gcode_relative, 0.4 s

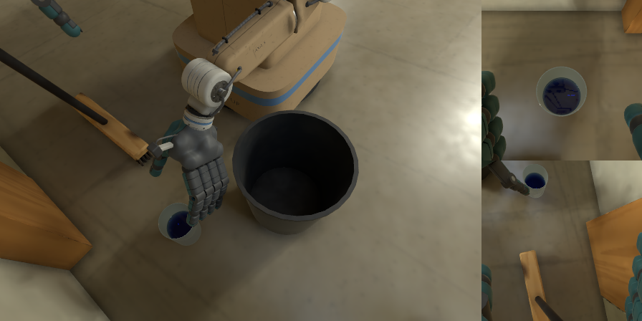R 649 -57 535, 26 31 -92, 96 -22 19, 156, tips 0 -96 181, 43 93 184, 14 93 184, -14 93 184, -43 93 184. L 632 250 244, 58 1 -82, 2 -100 0, 144, tips 0 87 180, 43 -83 184, 14 -83 184, -14 -83 184, -43 -83 184. Camera 706 548 833, -33 -34 -88, -63 77 -7

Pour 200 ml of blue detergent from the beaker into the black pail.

T1 G91 G1 X0.0 Y0.3 Z-31.3 A0.0 B-0.3 C0.0 S156.4
T2 G91 G1 X1.5 Y0.3 Z-30.6 A0.0 B0.0 C0.0 S144.4
